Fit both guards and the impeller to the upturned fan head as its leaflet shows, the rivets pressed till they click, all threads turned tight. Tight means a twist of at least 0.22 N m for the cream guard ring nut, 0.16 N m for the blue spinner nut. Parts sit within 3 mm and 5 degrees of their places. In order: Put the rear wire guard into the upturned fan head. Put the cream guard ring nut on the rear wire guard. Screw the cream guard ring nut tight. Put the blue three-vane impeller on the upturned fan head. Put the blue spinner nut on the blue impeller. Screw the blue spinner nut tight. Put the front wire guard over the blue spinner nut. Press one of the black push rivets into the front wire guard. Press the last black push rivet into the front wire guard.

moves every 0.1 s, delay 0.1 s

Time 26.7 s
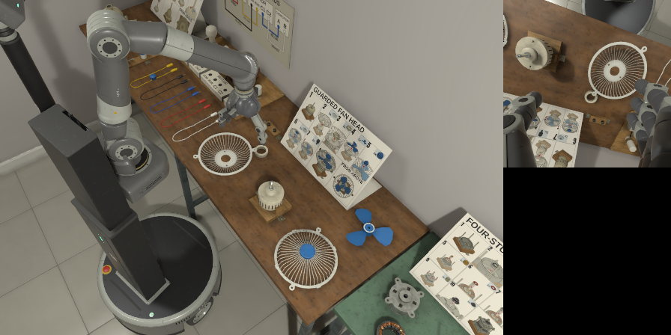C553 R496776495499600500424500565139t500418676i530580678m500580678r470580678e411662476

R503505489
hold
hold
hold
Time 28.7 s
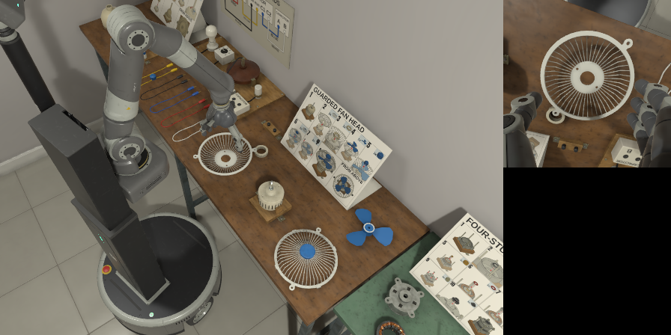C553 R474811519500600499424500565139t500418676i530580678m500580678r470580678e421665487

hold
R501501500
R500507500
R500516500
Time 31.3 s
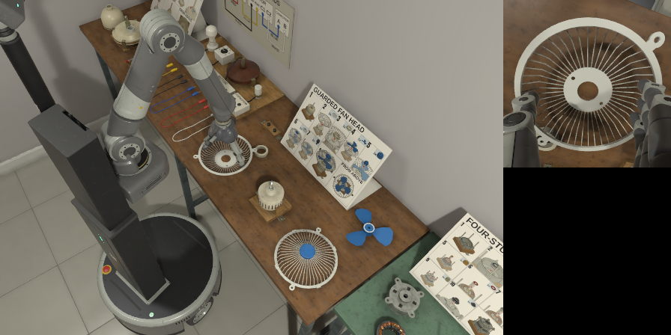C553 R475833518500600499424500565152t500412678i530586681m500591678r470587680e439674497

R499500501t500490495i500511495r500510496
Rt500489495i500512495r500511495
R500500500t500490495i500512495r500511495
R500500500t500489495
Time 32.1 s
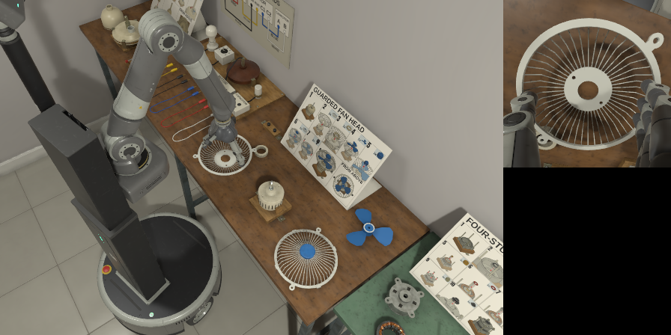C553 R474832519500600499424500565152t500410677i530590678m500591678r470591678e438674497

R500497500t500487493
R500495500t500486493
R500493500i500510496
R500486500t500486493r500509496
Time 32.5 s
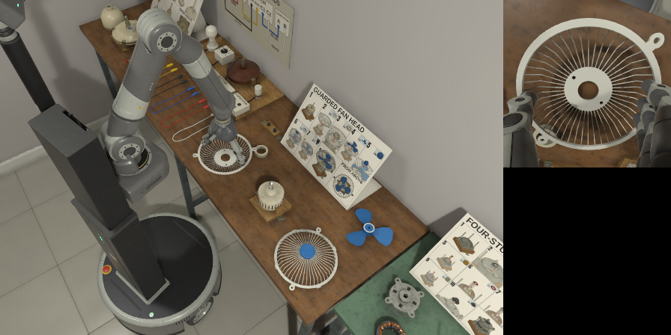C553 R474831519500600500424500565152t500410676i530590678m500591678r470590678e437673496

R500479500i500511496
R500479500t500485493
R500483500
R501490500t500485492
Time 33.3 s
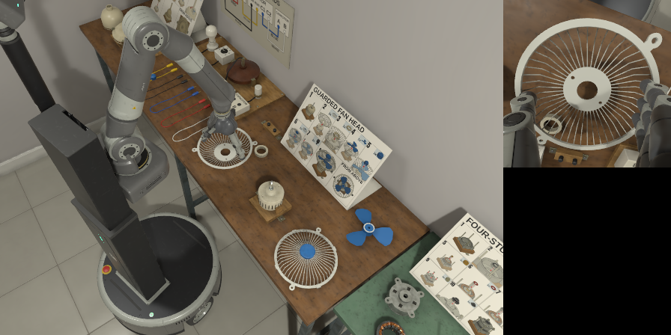C553 R474821519500600500424500565152t500409677i530588679m500591678r470589679e430669491

R500497500i500514493r500512495
R500490500500501500500t500484491i500515493
R501480499500503500500
R502466496500507500500t500483490i500515493r500512494
R505455493500511500500
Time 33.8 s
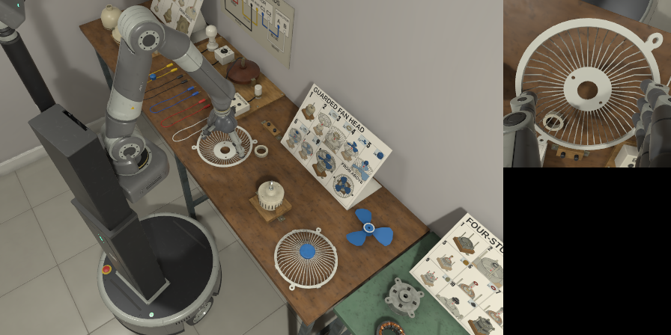C553 R475815518500600500426500568152t500409677i530590679m500591678r470590679e423665487

R509452488500514500500t500482490i500515493
R514454483500516501500r500512495
R519460477500518501500
R524467471499519501500i500515492
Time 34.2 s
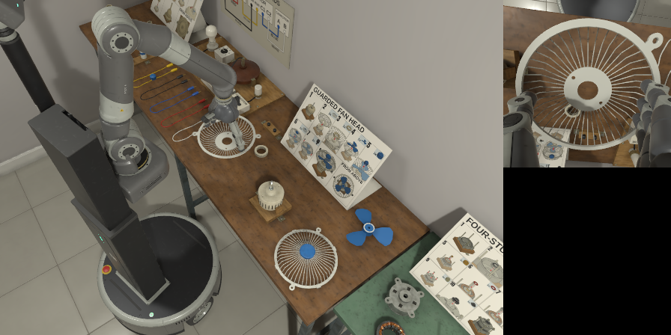C553 R479795512500600500443500582152t500409676i530589679m500591678r470590678e410662478

R527475466499520501500
R530482463500521500500t500483491i500516492
R532490460500521500500r500513494
R532495459499521501500
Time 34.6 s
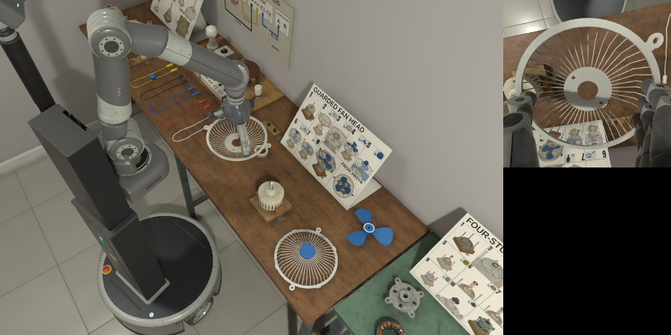C553 R491785497499600501472499596152t500409676i530590678m500591678r470590679e412662476

R532499459499520501500
R532500459499519500500t500483492
R532502458499518499500r500512494
R531504460500516499500i500516492
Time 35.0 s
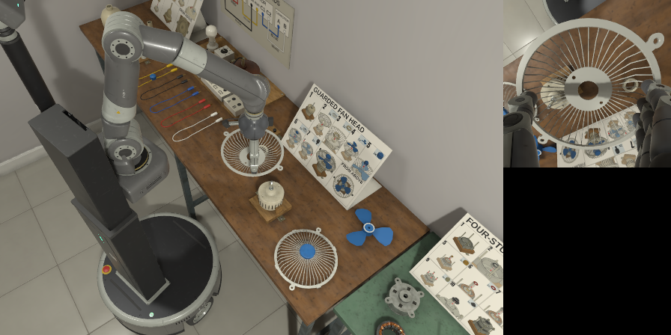C553 R506784478498600501502500600152t500410677i530590678m500591678r470590679e424665477

R529508463500513500500
R525511468499510500500t500482490r500513493
R517514477499507499500
R510517487500504499500t500481489
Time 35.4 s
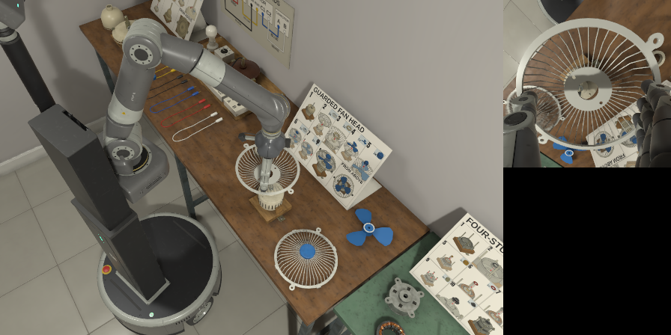C553 R517789462498600501521500598152t500410677i530590678m500591678r470591678e436669476

R504521495t500480489
R501524499i500516493
R499520501
R499512501r500512495
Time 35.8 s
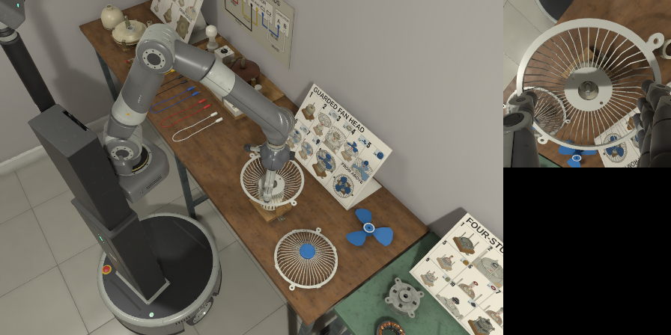C553 R519798460498600501523500597152t500410677i530590678m500591678r470590678e442672476

hold
R500500500t500480489
R500499500i500517491
hold
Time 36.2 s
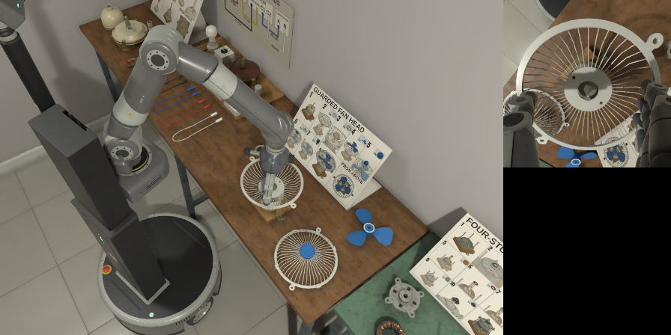C553 R519800460498600501523500597152t500409676i530590679m500591678r470590678e443673476

R500501500r500513494
R500504500i500518491
R499507500
R499508500499500500500
R500508500
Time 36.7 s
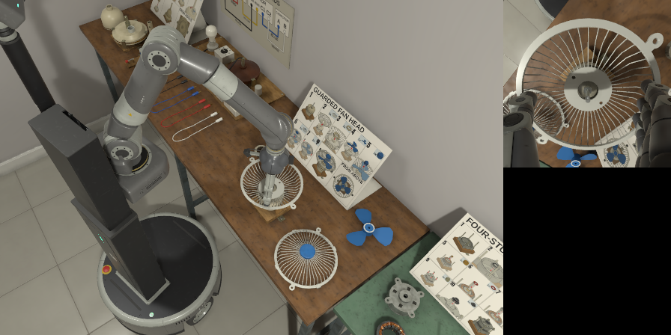C553 R519803460498600501523500597152t500409676i530590679m500591678r470590678e444673476

R500508500i500518490
R500508500
R500507500r500513493
R500505500
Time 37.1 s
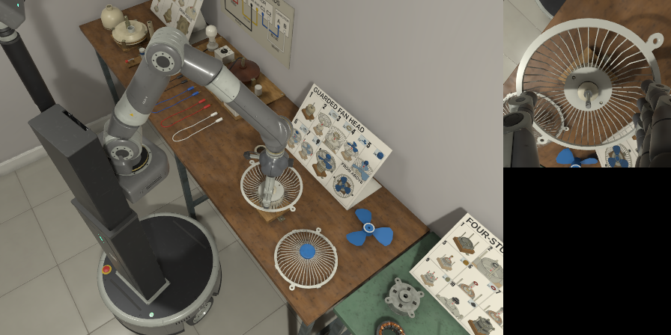C553 R519807460498600500523500597152t500409676i530590678m500591678r470590678e446675476

R500503500
Ri500519491
hold
hold
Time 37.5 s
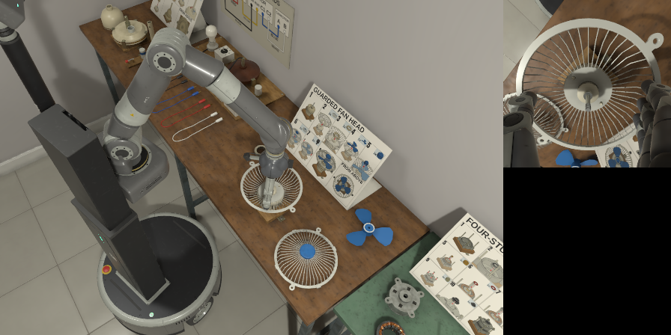C553 R519808460498600500523501597152t500409676i530590678m500591678r470590678e446675476

Rt500495497i500503497m500495500r500500498
Rt500508499i500491499m500488500r500489500
Rt500511500i500488500m500489500r500486501
Rt500512500i500486501m500490499r500485501
Rt500510500i500486501m500489500r500487501
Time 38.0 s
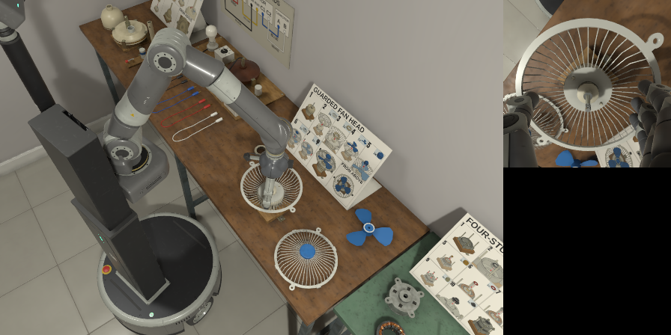C553 R519808460498600500523501597138t500417676i530580678m500578679r470579678e447675476

R500498500t500507500i500487500m500489500r500487500
R500493500t500506500i500488500m500488500r500488500
R500486500t500506500i500488500m500489500r500488500
R500477500t500508500i500488500m500489500r500488500
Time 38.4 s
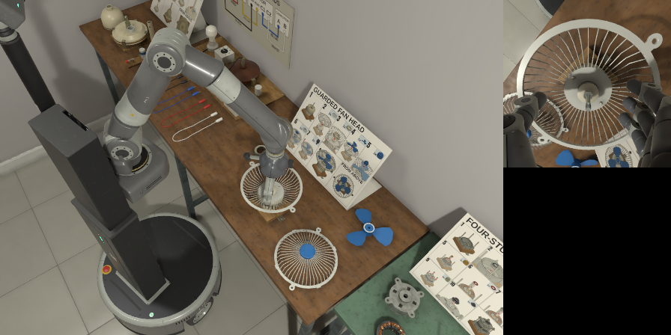C553 R519806460498600500523500597115t500426676i530564678m500564678r470563678e445674476

R500471501500499500500t500509500i500488500m500488500r500488500
R498474508500498501500t500510500i500489500m500488500r500495500
R497482518500497501500t500511500i500495500m500495500r500495500
R497488534500494500500t500511499i500496500m500496500r500496500
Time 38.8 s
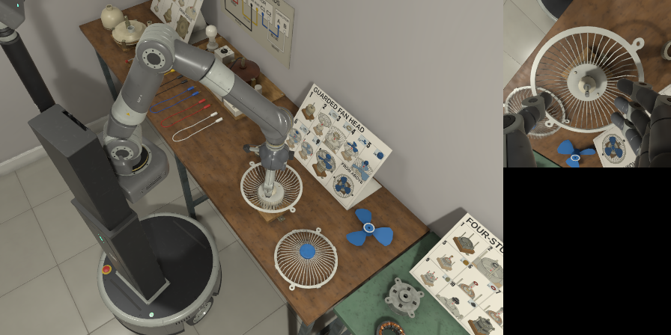C553 R519795463498600500521500598091t500436676i530550678m500550678r470552678e438670477

R495491547500491500500t500511499
R493494553500488500500t500499500i500499500m500499500r500499500
R493497554500486500500t500509500i500494500m500493500r500493500
R494499554500485500500t500504500i500499500m500499500r500499500
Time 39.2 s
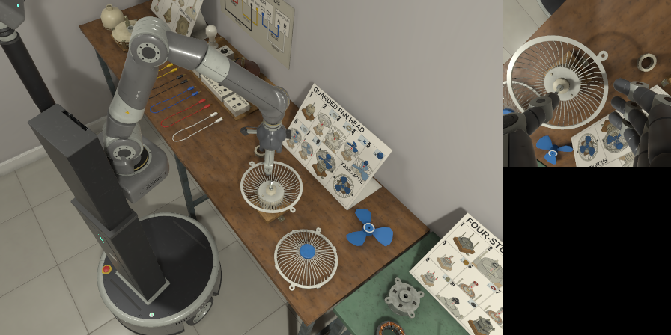C553 R516791483499600500505500600081t500444676i530548678m500548678r470548678e434669481

R494501554501484500500
R493506554501483500500t500502500i500502500
R494511552500483500500t500502500
R495519548500484500500
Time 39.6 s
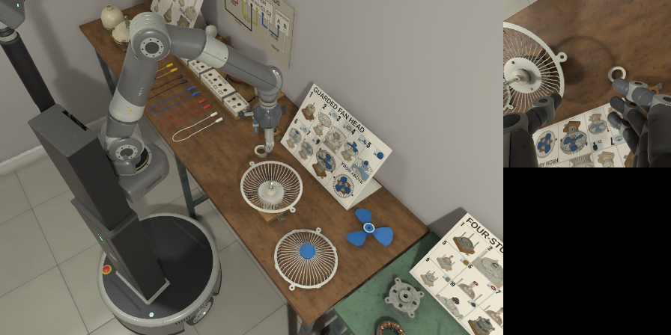C553 R514793507499600499480500598075t500449676i530547678m500547678r470547678e435670488

R495527542501486499500
R496536533501488499500
R497542524501489499500
R498545515501491500500
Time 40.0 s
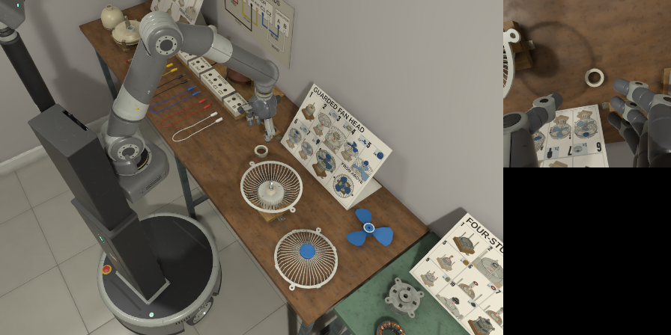C553 R512806524500600499460501592074t500450676i530547678m500547678r470547678e443676495

R499542507501493500500
R500531501
R500519499
R500508499501500499500
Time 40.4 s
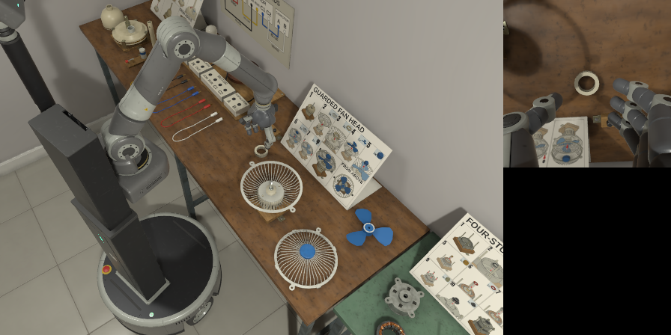C553 R512822527499600499453500588074t500450676i530547678m500547678r470547678e450682499

hold
R500500500
hold
R500502500
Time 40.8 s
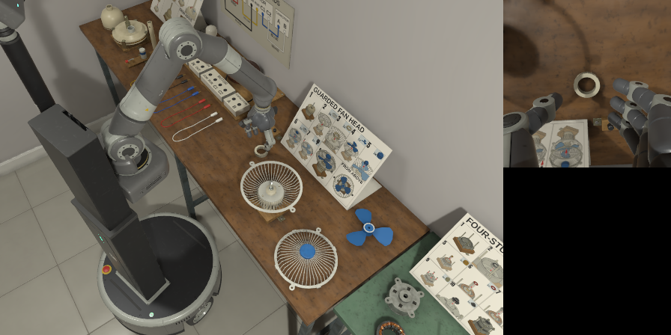C553 R512823528500600500453500588074t500450676i530547678m500547678r470547678e451682499

R500509499
R500517499
R500525500e511513510
R501529500
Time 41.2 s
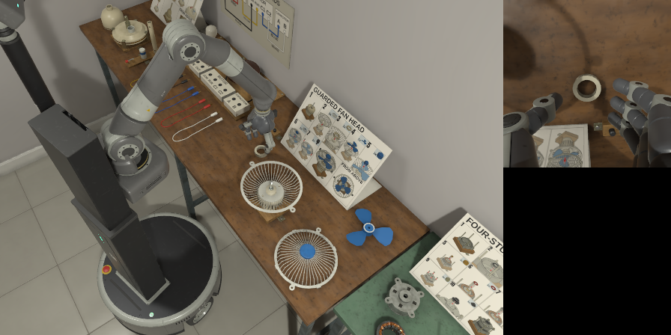C553 R512831527500600500453500588074t500450676i530547678m500547678r470547678e454686501

R500524500
R500515499
R499509499
R500507500
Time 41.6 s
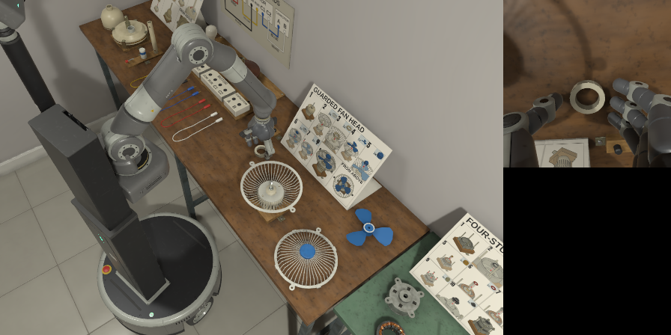C553 R512839527500600500453500588074t500450676i530547678m500547678r470547678e458690503

R500505500
hold
hold
Rt500504500i500496500m500496500r500496500
Rt500512500i500488500m500488500r500488500
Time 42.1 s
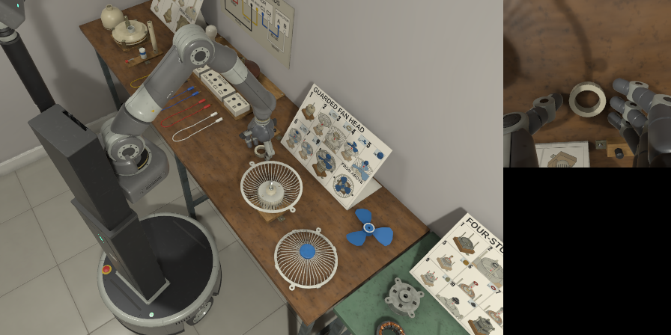C553 R512840527500600500453500588073t500451676i530546678m500546678r470546678e459691503

Rt500512500i500488500m500488500r500488500
Rt500503500i500499500m500499500r500499500
Rt500511498i500495499m500495499r500495499
Rt500520495i500491498m500489498r500491498
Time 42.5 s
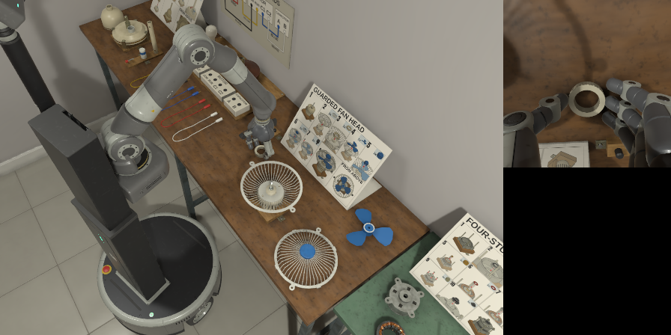C553 R512840527500600500453500588056t500460676i530538678m500539678r470538678e459691503

R500499500t500527492i500485497m500484497r500485497
R500495500t500521494i500490498m500483496r500490498
R500489500t500517496i500493499m500481496r500493499
R500479500t500511498i500498500m500483497r500497500
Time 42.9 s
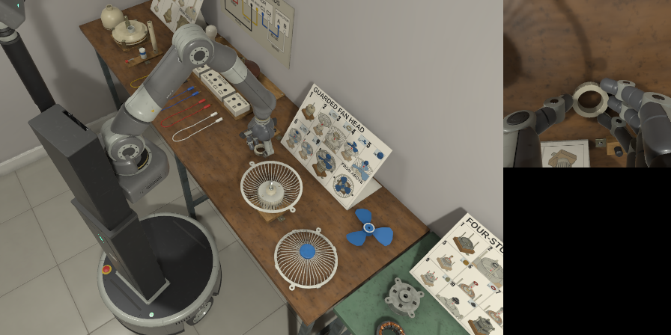C553 R512838527500600500453500588052t500467674i530527676m500542679r470528676e458689503

R500469500500499500500t500507499i500501501m500485498r500499501
R500458498500497500500t500505499i500503501m500487498r500501500
R500451495500496500500t500503499i500504501m500489498r500502500
R501450490500495501500t500502500i500504501r500503501
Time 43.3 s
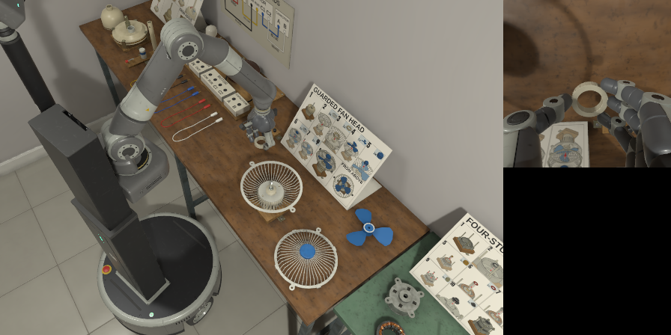C553 R512823527501600500450500587053t500465675i530529677m500541679r470529677e451683499

R502451486499494501500t500501500m500490499r500503501
R503454480499493501500m500491499
R503457473500493501500
R505463464500492501500
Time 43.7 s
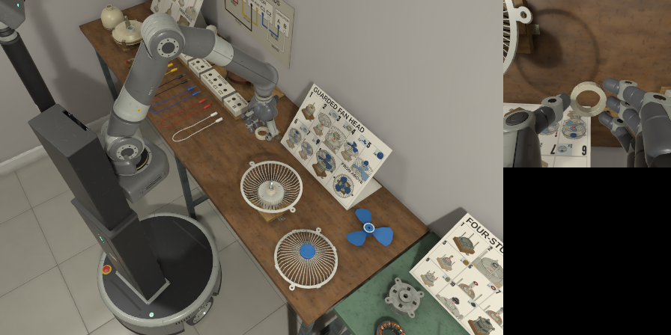C553 R513799518500600500441500580054t500462676i530532678m500539679r470532678e438672488

R506471458499492500500t500504499m500491498
R506481454499492500500t500505499i500499500
R506489451500492501500r500499500
R507495449500492501500t500506499m500491499
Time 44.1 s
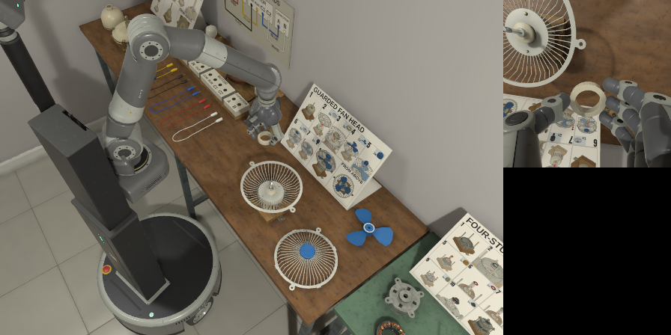C553 R515790498500600500431500572053t500462676i530531678m500539678r470532678e433668480

R506499448499492500500
R506503448499493500500m500492499
R506505449500494500500t500505499
R506508453500495500500
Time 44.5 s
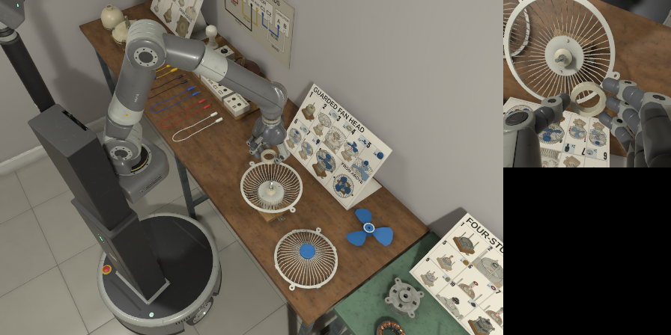C553 R518791475500600500423500564053t500462676i530531678m500539679r470531678e434668473

R505511459499496500500t500504499i500501500r500501500
R503515471499497500500
R502520482
R501526492t500505499
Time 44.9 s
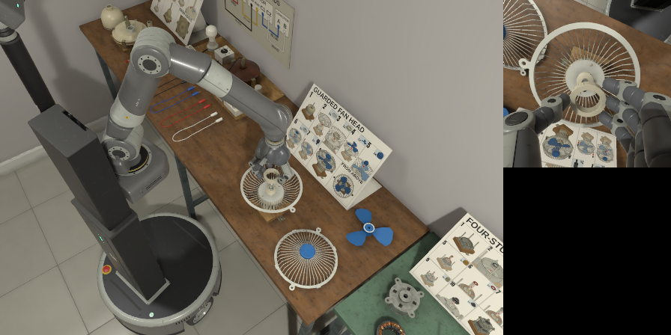C553 R519797461500600500420500560053t500462676i530532678m500539679r470532678e440671469

R500531498t500506499i500499500m500491498r500499500
R500525500t500507499
R500516500
R499507500
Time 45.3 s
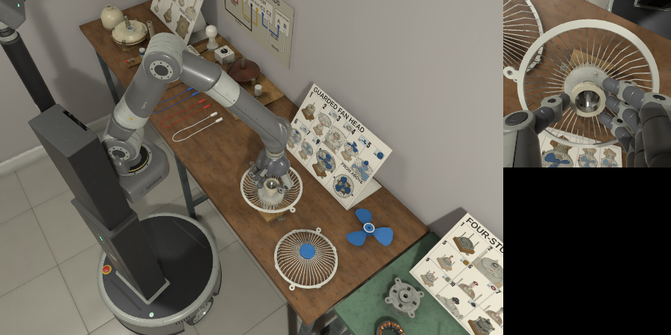C553 R519808460500600500420500560053t500462676i530531678m500539679r470531678e446674469

Rt500505499m500492499
R500500501
Rt500504500i500501500r500501500
Rm500492499
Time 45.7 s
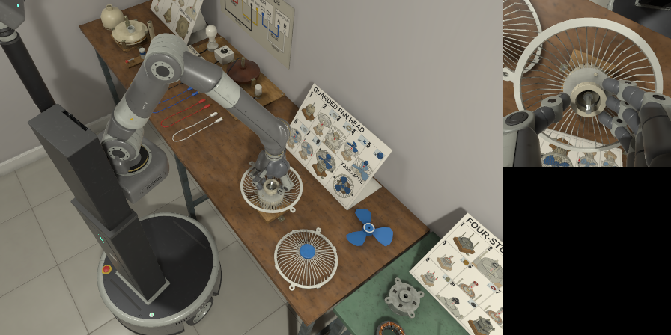C553 R519809460500600500420500560053t500462676i530531678m500539679r470531678e446674469

hold
R500502500t500504499m500493499
R500506500r500501500
R500508500t500503499
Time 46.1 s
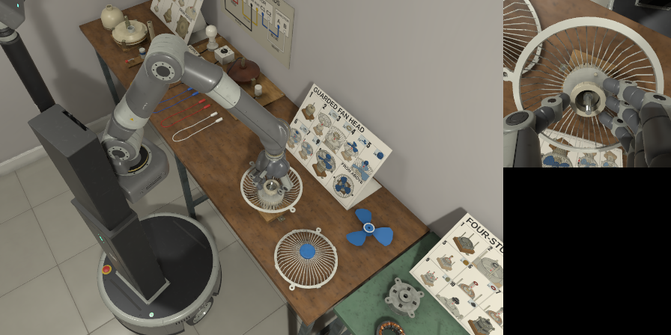C553 R519810460500600500420500560054t500462676i530532678m500539679r470532678e447675469

R500509500
R500507500t500505499m500492499
Rt500506499i500499500r500499500
Rt500507499m500491499
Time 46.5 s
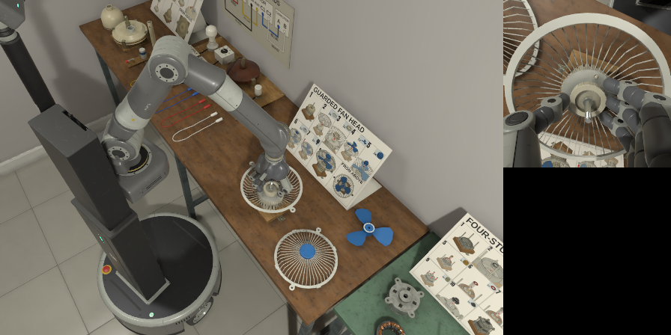C553 R519813460500600500420500560053t500462676i530531678m500539679r470532678e448676469

hold
Rt500506499m500492499
R500500500500511500500t500504499e501500507
R500501500500533500500i500501500
R500501501500548500500t500503500m500493499r500501500
R500500500500553499500
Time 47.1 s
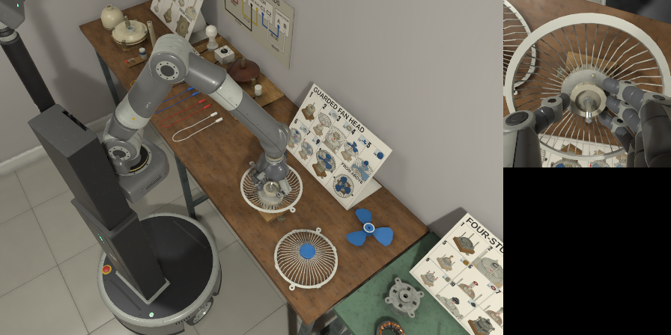C553 R519813460500600500444500583053t500462676i530531678m500539679r470531678e449676473

R500500500499553500500t500504499m500492498
R500500501500552500500
R500501500500552500500t500505499
R500500500500552500500t500507499i500499500m500492499r500499500
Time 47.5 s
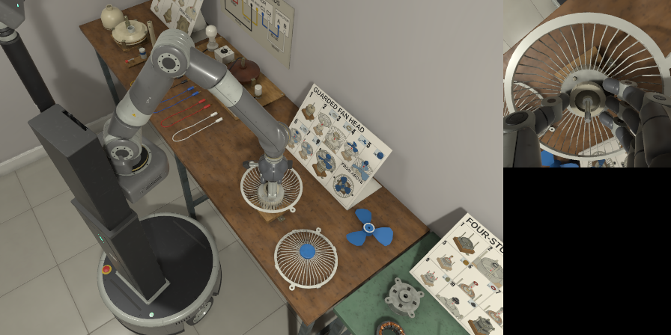C553 R519813461500600500522500597053t500461676i530532678m500538678r470532678e449677479

R500500500500553500500t500509499i500498500m500491499r500498500e502504520
R500500500500553500500t500509498
R500500501500552500500t500508499
R500500501500552500500t500506499i500501500m500492499
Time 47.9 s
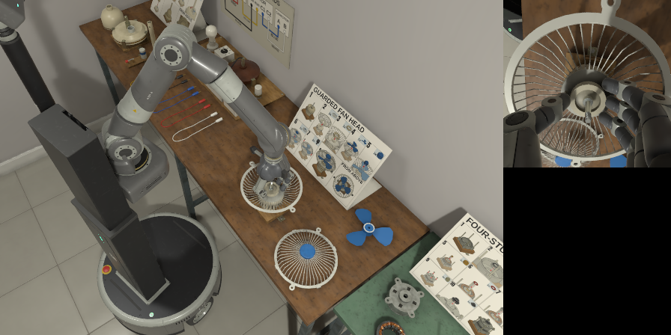C553 R519813461500600500586500551053t500462676i530530678m500538679r470531678e450678488

R500500501500553500500t500504499m500493499r500501500
R500500500500552500500t500503499i500502500r500502500
R500500500500552500500i500502500m500494499e503510525
R500500500500552500500
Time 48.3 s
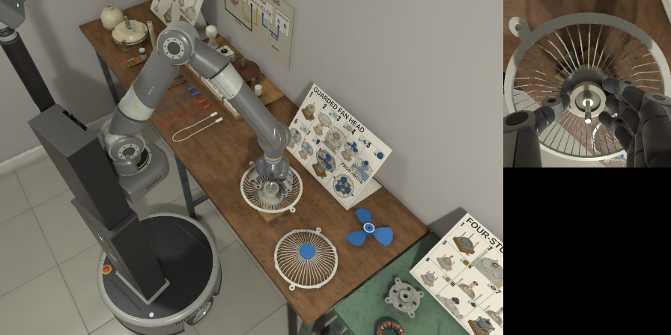C553 R519813461500600500596500472054t500461676i530532678m500538679r470532678e451682497

R500500501500552500500t500506499i500499500m500492499r500499500
R500500500500552500500t500509498m500491498r500498499
R500500500500552501500i500497499m500490498
R500500500500552501500m500491498
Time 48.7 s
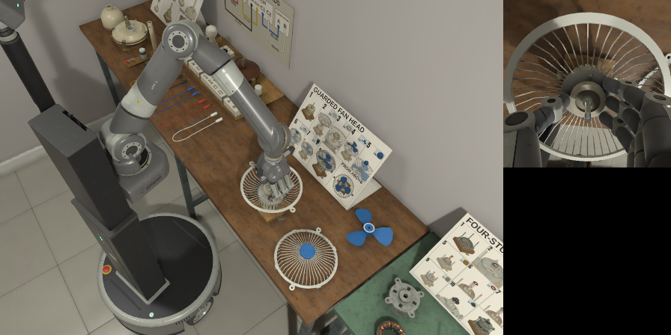C553 R519813461500600500546500411053t500462676i530531678m500538679r470531677e453688508

R500500500500552500500t500507499i500499500
R500500500499553500500m500492499e504523529
R500500500500552500500r500500501
R500500500500552500500t500506499i500501500
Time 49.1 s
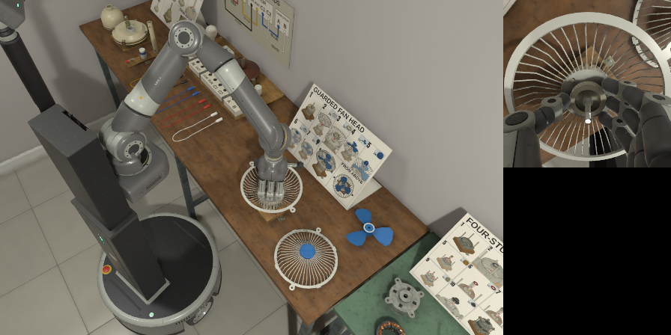C553 R519813461500600500467500406053t500462676i530530677m500539679r470530677e455697520

R500500499500553500500t500505499r500501500
R500500499500552500500t500504499m500492498r500501500
R499500500500552500500t500503499i500502500m500493498r500502500e505532522
R499500500500552500500
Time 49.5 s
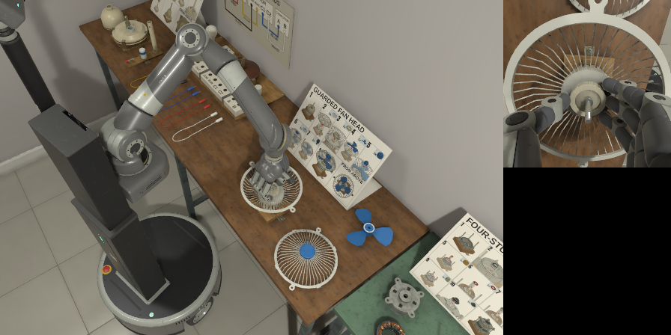C553 R519813461500600500409500459053t500462676i530531677m500538679r470531677e457710530

R500499500500552500500t500506499i500501500m500492499r500500501
R500499500500552500500t500509499i500498500m500491499r500498500
R500500499500552500500t500511497i500497499m500490498r500497499
R500500500500552500500t500510498
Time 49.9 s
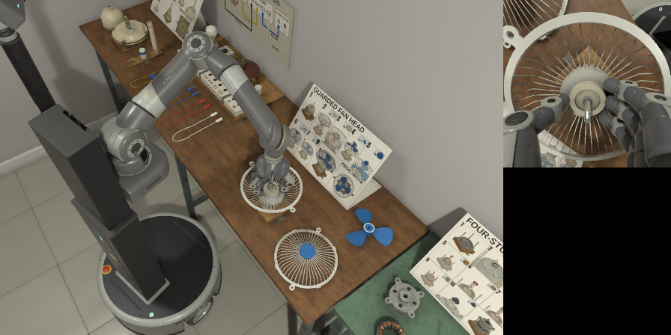C553 R519813461500600500407500537053t500462676i530531677m500538679r470531678e459725537

R500500500500540500500t500508498i500499500m500491498
R499500500500519500500t500506499i500501501m500492499r500501501
hold
Rt500505499
